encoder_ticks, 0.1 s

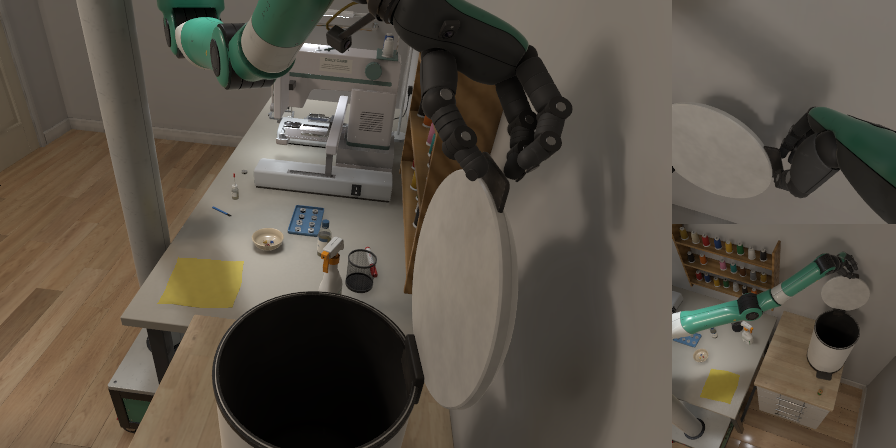R joints 58 91 38 26 -73 -84, 637 -741 624, 22 -73 -65, 97 26 4, 21, tips 22 38 153, 30 79 154, 6 80 154. Camera 517 -1128 793, -4 83 -56, 99 10 7
2706,3080,2478,2341,1220,1094,21,22,38,153,30,79,154,6,80,154

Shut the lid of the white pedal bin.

2706,3067,2493,2341,1217,1095,24,21,36,153,30,80,154,6,80,154
